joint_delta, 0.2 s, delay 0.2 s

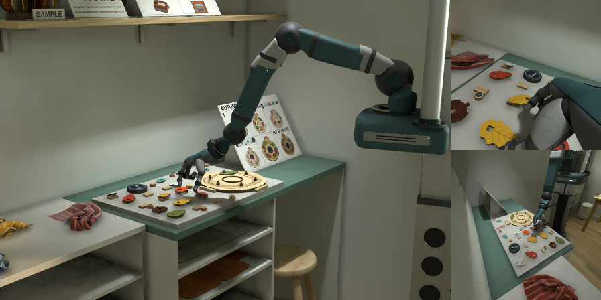R joints -10 64 93 -21 41, 691 148 76, 16 43 -89, 93 -36 0, 37, tips 15 11 125, 15 83 125, 6 43 74. Torso joints 767. Base. Camera -126 1932 676, 35 -91 -24, -93 -36 0

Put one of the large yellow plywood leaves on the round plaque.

R474505485506508501t500500500i500500500m500500500
